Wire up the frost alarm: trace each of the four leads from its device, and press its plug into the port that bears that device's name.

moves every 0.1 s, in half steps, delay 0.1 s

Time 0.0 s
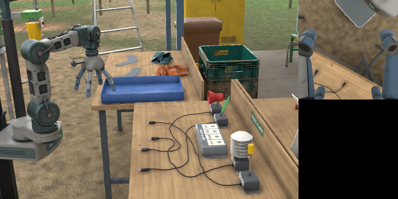C520 R428649714500600500519500598160t500407658i593500658m500593658r407500658e377593666

hold
R500494500
R500482500e500482500
R500466500e500464500
R500450500e500454500
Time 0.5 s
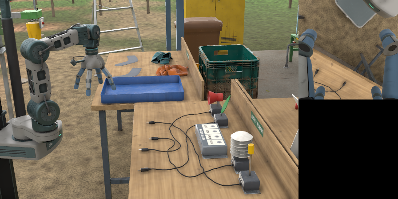C520 R428647714500600500519500598160t500407658i593500658m500593658r407500658e377592666

R500442500e500454500
R500446500e500454500
R500452500e500454500
R500456500e500456500
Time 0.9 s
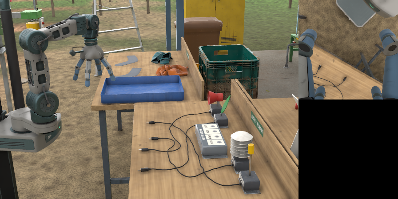C520 R428635714500600500519500598160t500407658i593500658m500593658r407500658e377582665

R500466500e502456500
R498482500e502472502
R500494498
hold
